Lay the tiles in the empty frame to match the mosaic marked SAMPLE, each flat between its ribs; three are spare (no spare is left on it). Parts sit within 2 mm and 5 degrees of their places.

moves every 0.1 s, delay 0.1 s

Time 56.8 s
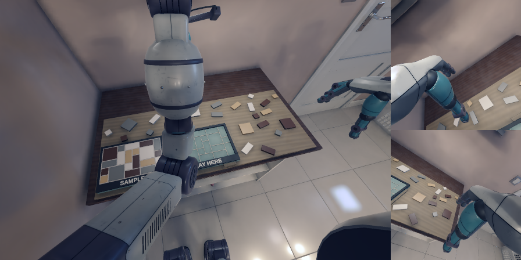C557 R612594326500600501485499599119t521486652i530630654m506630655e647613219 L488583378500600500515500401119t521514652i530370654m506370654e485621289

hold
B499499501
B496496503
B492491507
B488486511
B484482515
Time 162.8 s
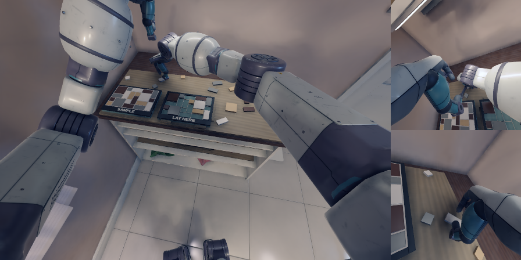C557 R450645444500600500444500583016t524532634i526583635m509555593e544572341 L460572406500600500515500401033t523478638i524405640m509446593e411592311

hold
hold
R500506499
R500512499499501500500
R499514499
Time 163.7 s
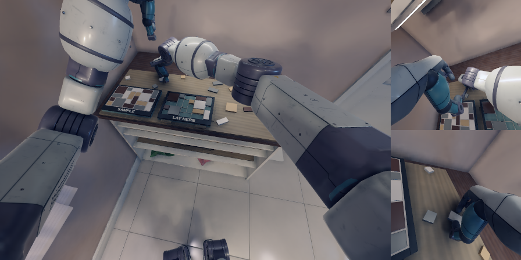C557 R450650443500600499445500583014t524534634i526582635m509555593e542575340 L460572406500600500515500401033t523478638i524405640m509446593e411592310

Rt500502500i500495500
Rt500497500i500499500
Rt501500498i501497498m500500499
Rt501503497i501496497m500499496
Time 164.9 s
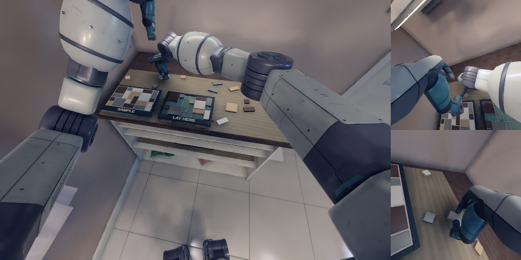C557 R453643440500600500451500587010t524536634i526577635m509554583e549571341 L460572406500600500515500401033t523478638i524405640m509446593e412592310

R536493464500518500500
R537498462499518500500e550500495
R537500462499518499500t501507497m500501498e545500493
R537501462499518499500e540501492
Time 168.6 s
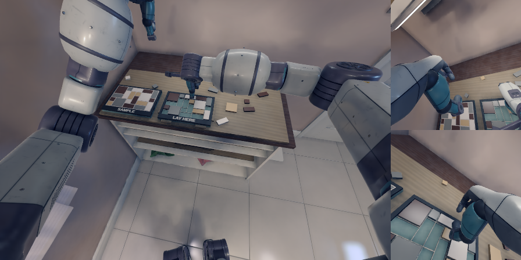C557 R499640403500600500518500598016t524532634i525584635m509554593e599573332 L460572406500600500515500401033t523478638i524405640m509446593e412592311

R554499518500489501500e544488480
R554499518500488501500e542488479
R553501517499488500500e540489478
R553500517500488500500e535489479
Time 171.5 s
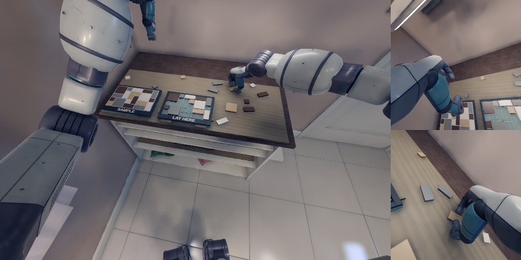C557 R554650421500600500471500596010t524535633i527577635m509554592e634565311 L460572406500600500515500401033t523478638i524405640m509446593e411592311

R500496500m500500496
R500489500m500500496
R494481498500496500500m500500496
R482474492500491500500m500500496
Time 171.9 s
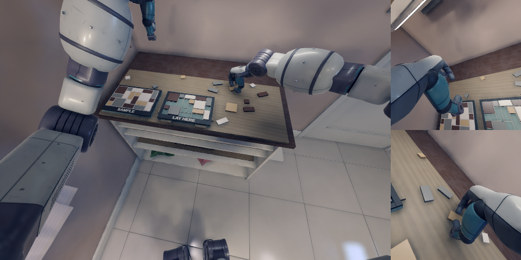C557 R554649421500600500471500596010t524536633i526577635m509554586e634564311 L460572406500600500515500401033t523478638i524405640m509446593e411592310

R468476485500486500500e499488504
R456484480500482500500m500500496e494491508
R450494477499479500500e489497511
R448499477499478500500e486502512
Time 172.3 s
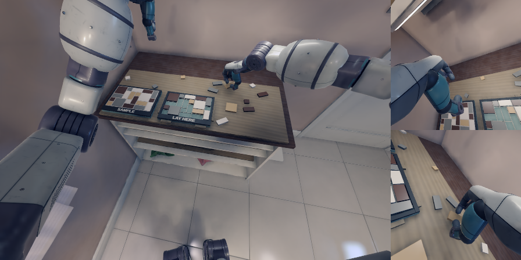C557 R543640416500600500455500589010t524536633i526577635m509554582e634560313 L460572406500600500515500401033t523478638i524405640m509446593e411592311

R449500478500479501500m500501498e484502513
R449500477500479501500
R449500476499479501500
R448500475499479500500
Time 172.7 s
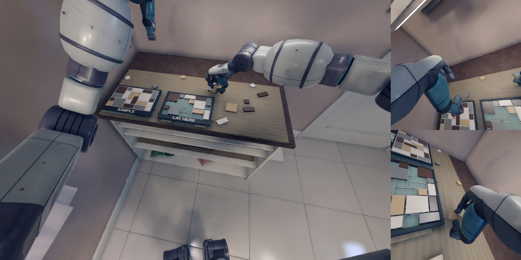C557 R523640407500600501430500572010t524536633i526577635m509555579e628561317 L460572406500600500515500401033t523478638i524405640m509446593e411592310

R448500476499479500500e475504517
R449500477500479501500e473503518
R451501478499479501500
R453503478499479500500
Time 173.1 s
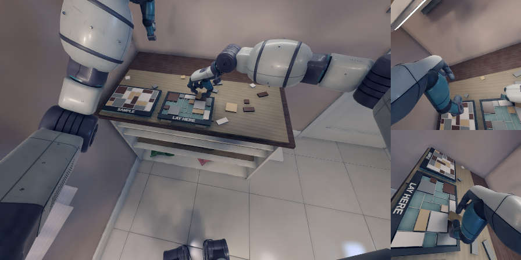C557 R502640397500600500412500548010t524536633i526577635m509555579e618563324 L460572406500600500515500401033t523478638i524405640m509446593e411592311

R461504482499481500500
R474507488500485501500
R488508494500490501500
hold
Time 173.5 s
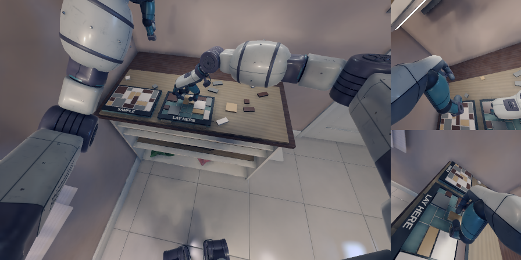C557 R487642390500600500403500524010t524536633i526577635m509555579e608566329 L460572406500600500515500401033t523478638i524405640m509446593e412592311

hold
hold
hold
hold
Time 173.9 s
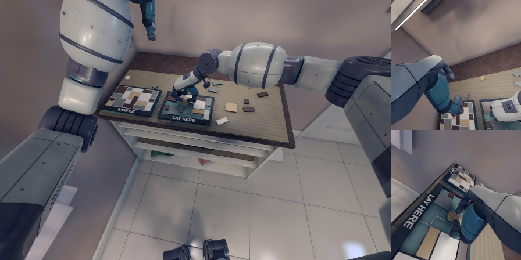C557 R485643390500600500402500520010t524536633i526577635m509555579e607568330 L460572406500600500515500401033t523478638i524405640m509446593e411592311

R500502501
R501504501500501500500
R501508500e500500500
R501509500t501505498i501494498
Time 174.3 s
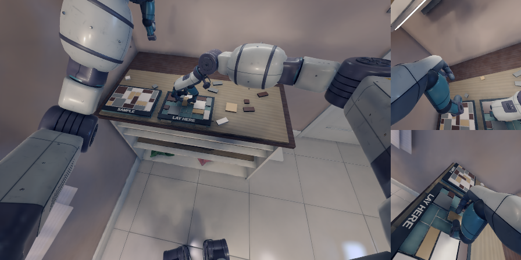C557 R486644390500600500402500521010t524536633i526577635m509555579e607568330 L460572406500600500515500401033t523478638i524405640m509446593e411592311

R500507500t500502499i500498499
Rt500499500i500501500
hold
R500498500t500498500i500502500
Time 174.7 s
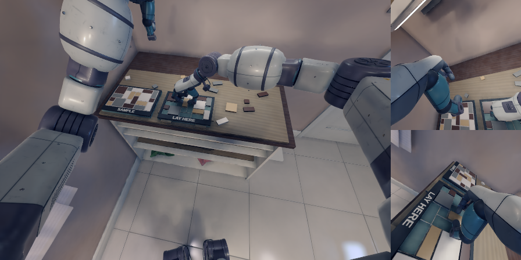C557 R486646390500600500402500521011t524535633i526577635m509555579e606569329 L460572406500600500515500401033t523478638i524405640m509446593e411592310

R500495500t500497500i499505500m500499504
R500491500t500497500i499506500m500498508
R500493500t500499500m500499511
Ri500502500
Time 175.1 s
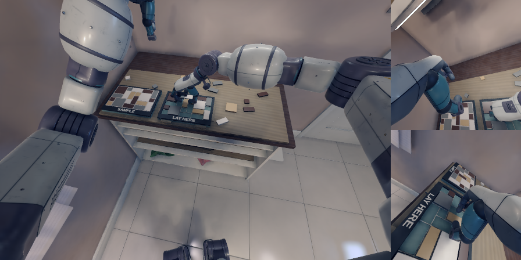C557 R486644390500600500402500521016t524532633i526583635m509554584e607568330 L460572406500600500515500401033t523478638i524405640m509446593e411592311

R500500500m500501506
hold
Rm500500502
R501497501m500500501
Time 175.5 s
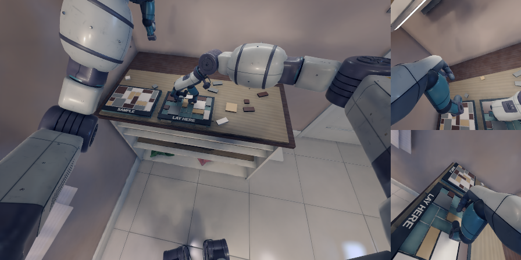C557 R486644390500600500402500521016t524532633i526584635m509554592e607567330 L460572406500600500515500401033t523478638i524405640m509446593e411592311

R503492503
R511490510500505500500m500500501
R522491521500512500500
R532495530500519500500e516490494
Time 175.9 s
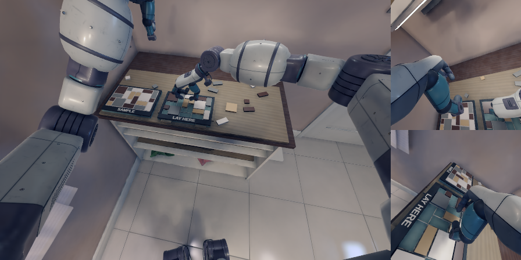C557 R489641392500600500403500525016t524533633i526584636m509554593e608566329 L460572406500600500515500401033t523478638i524405640m509446593e411592311

R537498535500524500500e517489493
R538500536500527500500e516491493
R539500537501529500500e514494493
R539500537501529499500e511496494
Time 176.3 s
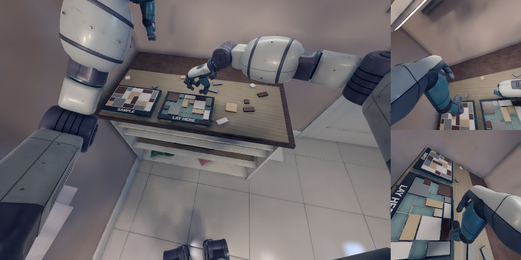C557 R503640406499600499417500556016t524533633i526584635m509554593e614563327 L460572406500600500515500401033t523478638i524405640m509446593e411592311

R539500537501529499500e508497496
R538501536501528499500e505499497
R538502536501528499500e502501499
R537503536501529500500e499502500
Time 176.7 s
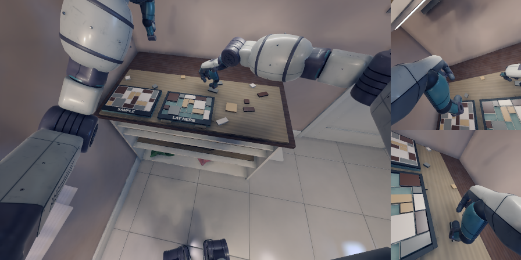C557 R519640421500600499445500583016t524533633i526584635m509554593e617562325 L460572406500600500515500401033t523478638i524405640m509446593e411592311

R535509533501529499500
R527512526501526499500
R515515515501520499500
R506512506501513499500
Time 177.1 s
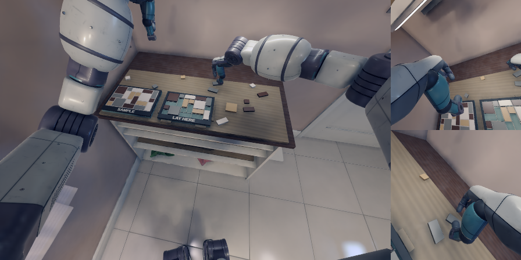C557 R531643433499600499479501598016t524533633i526584635m509554593e616563325 L460572406500600500515500401033t523478638i524405640m509446593e411592311

R501507501501506499500
hold
hold
hold
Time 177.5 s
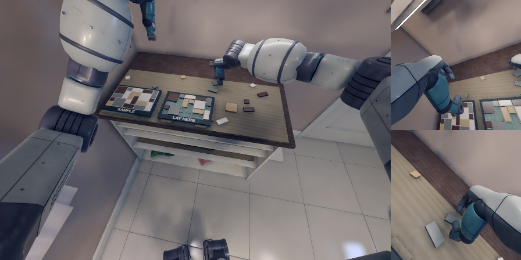C557 R532646434500600500487500599016t524533633i526584635m509554593e615566326 L460572406500600500515500401033t523478638i524405640m509446593e411592311

hold
R500506500
R501512499500501500500
R501513499
R500509500t500502500i500498500
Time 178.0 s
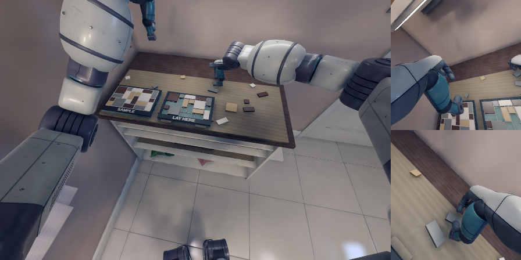C557 R532648433500600500487500599016t524533633i526584635m509554593e614567326 L460572406500600500515500401033t523478638i524405640m509446593e411592311

R499505500t500505500i500495500
hold
R500501500i501495500
Ri501495500
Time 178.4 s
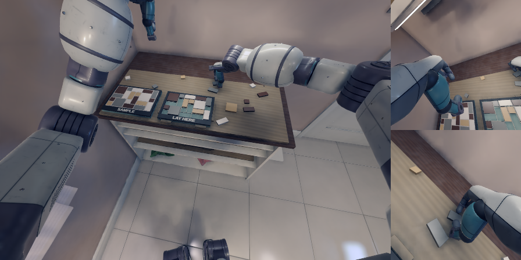C557 R532650433500600500488500599010t524536633i526580636m509554593e614568326 L460572406500600500515500401033t523478638i524405640m509446593e411592311

Rt500497500i500499500
Rt500499499i500497499m500500499
Rt501503498i501496497m500500496
Rt501507498i502493497
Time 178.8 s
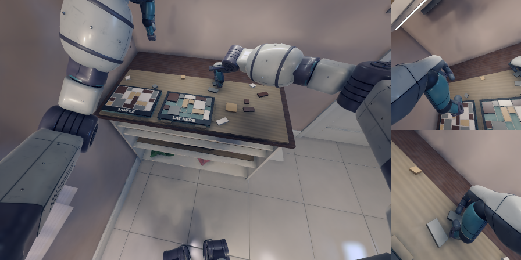C557 R532651433500600500488500599010t524535633i526577636m509554593e614568326 L460572406500600500515500401033t523478638i524405640m509446593e411592311

Rt501507498i501493497m500500496
R500496500m500500496
R500490500t501508497m500500496e501492502
R497482495500501500500m500500496
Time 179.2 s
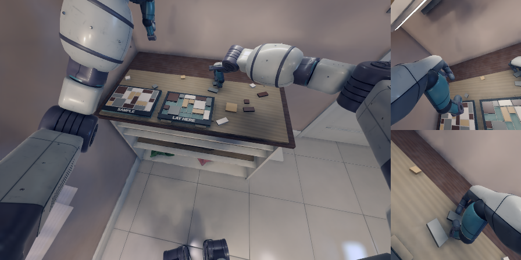C557 R532650433500600500488500599010t524535634i526577635m509554588e614568326 L460572406500600500515500401033t523478638i524405640m509446593e411592311

R492474484500503500500m500500496
R486475471499504500500
R482483460500505500500m500500496
R478494453499506499500e507499496
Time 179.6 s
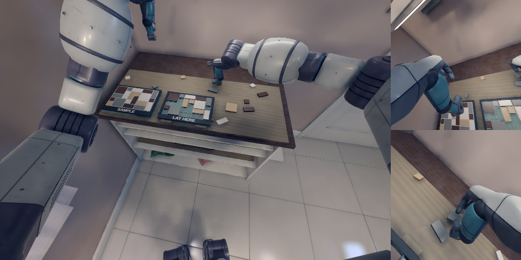C557 R529642428500600500491500600010t524535634i526577635m509554583e617564325 L460573406500600500515500401033t523478638i524405640m509446593e411592310

R477499451499507499500e504501497
R476498452499507500500m500501498e501503499
R477500451499507500500e499506499
R477501450499507500500e496507501
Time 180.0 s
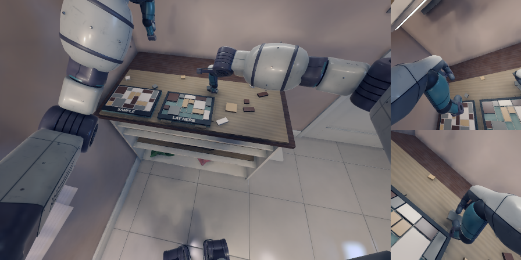C557 R520640409500600500500500600010t524535634i526577635m509555580e619565323 L460572406500600500515500401033t523478638i524405640m509446593e411592310

R477500451500507499500e493507502
R476501450499507499500e491509503
R476500451499506500500e488511504
R476501452499506500500e486511506
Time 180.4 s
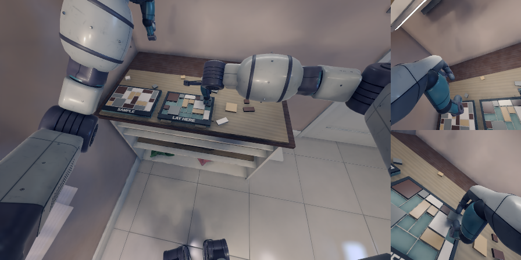C557 R511640389500600501510499600010t524535634i526577635m509555579e617568323 L460572406500600500515500401033t523478638i524405640m509446593e411592311

R478504454499507499500e483513507
R482507463499506499500e483513506
R488510476499505499500e486512504
R494509488e492507502
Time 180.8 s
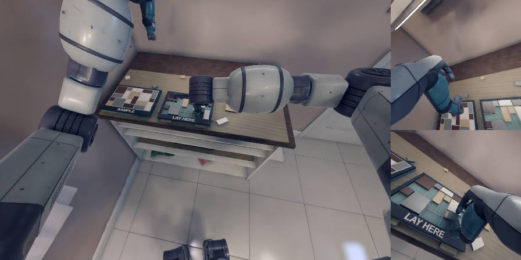C557 R503641371500600500518500598010t524535634i526577635m509555579e612573325 L460572406500600500515500401033t523478638i524405640m509446593e411592311

hold
R500501499500501500500
hold
R500500500500500500500
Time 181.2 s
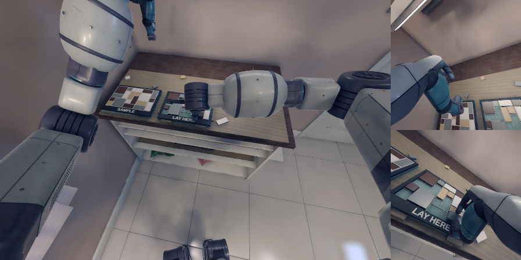C557 R501643368500600500521500598010t524535634i526577635m509555579e610575326 L460572406500600500515500401033t523478638i524405640m509446593e411592310

hold
hold
hold
R500503501
R500505501500499500500
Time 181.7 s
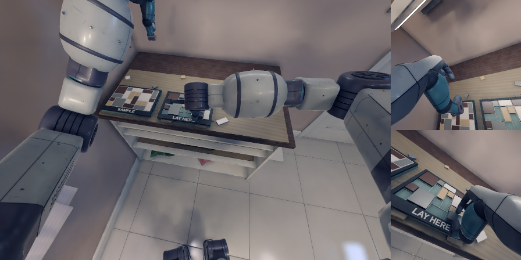C557 R501643368500600500521500598010t524535634i526577635m509555579e610575326 L460572406500600500515500401033t523478638i524405640m509446593e411592311

R500508501
R500507500t500506497i501495498
R500506500t500502499i500498499
Rt500499500i500501500
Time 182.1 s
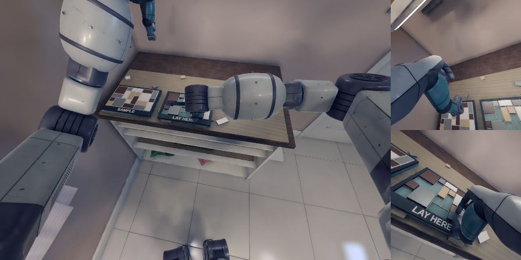C557 R501646369500600500520500598010t524535634i526577635m509555579e610576325 L460572406500600500515500401033t523478638i524405640m509446593e411592311

hold
R500498500t500498500i500501500
R500495500t500497500i499505500m500499504
R500491500t500497500i499506500m500499508
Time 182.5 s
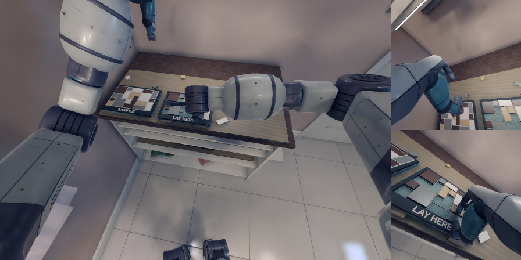C557 R501646369500600500520500598012t524534634i526578635m509555579e610577325 L460572406500600500515500401033t523478638i524405640m509446593e411592311

R500493500t500499500m500498509
Rm500500508
R500500500m500500506
Rm500501504
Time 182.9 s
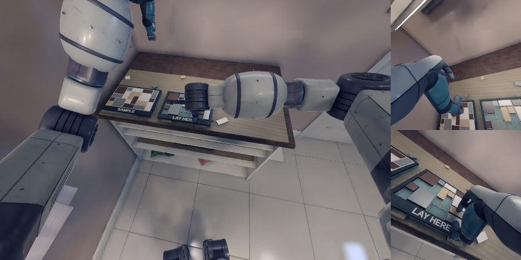C557 R501644369500600500520500598016t524532634i525584635m509554589e610576325 L460572406500600500515500401033t523478638i524405640m509446593e411592311

Rm500500503
R501497499
R504492499
R514489497500496500500e518488494
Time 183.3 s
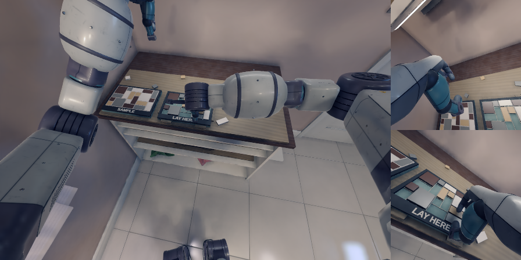C557 R501643368500600500520500598016t524532634i525584635m509554593e610576325 L460572406500600500515500401033t523478638i524405640m509446593e411592310

R529491495500489500500e538482483
R543495492500482500500e555478470
R551498490499477501500e565476458
R552502490499474501500e564476452
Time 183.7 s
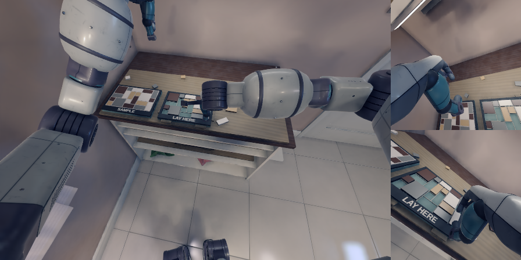C557 R514640366501600500503500600016t524532634i525584635m509554593e622570319 L460572406500600500515500401033t523478638i524405640m509446593e411592310

R549508490499473501500e557478450
R537513492500475501500e542483459
R521515496500480501500
R508513498499487501500
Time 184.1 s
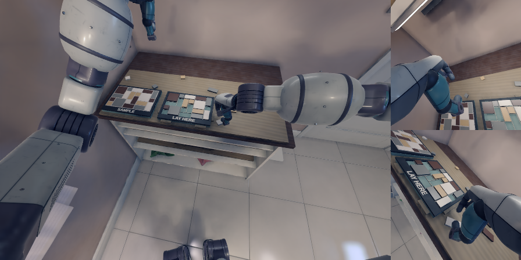C557 R530643363501600501468500595016t524532634i525584635m509554593e644561301 L460572406500600500515500401033t523478638i524405640m509446593e411592311

R502507500
hold
hold
hold
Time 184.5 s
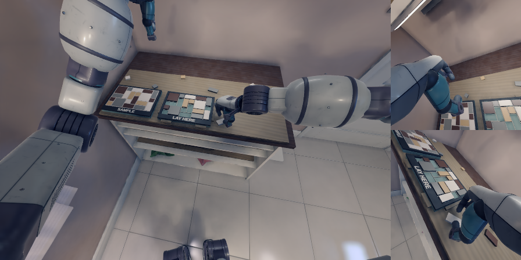C557 R531646362500600500461500592016t524532634i525584635m509554593e647560298 L460572406500600500515500401033t523478638i524405640m509446593e411592310

hold
hold
R500506500
R501511500
R501512499
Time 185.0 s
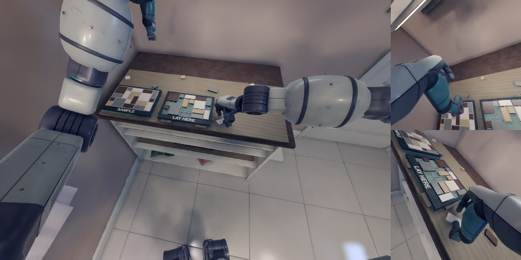C557 R532646363500600500461500592016t524532634i525584635m509554593e647561298 L460572406500600500515500401033t523478638i524405640m509446593e411592311

R500508500t500502500i500498500
R500505500t500505500i501495500
hold
R500501500i501495500
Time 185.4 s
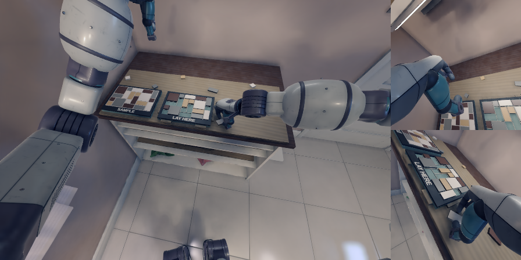C557 R532650362500600500461500592013t524534633i526582635m509554593e646562298 L460572406500600500515500401033t523478638i524405640m509446593e411592311

Rt500502500i500495500
Rt500497500i500499500
Rt500500498i500497498m500500499
Rt501503497i501496497m500500496
Rt501507497i502493497
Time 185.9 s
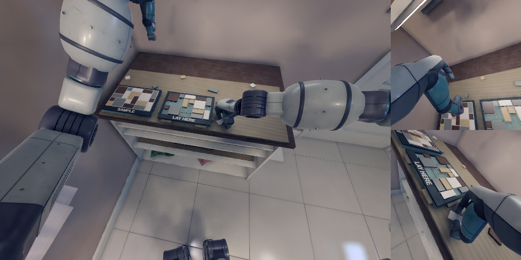C557 R532651362500600500461500592010t524535633i526577635m509554593e646562298 L460572406500600500515500401033t523478638i524405640m509446593e411592311

Ri501493498m500500496
R500496500i501492497m500500496
R500490500m500500496
R494482503500496500500m500500496
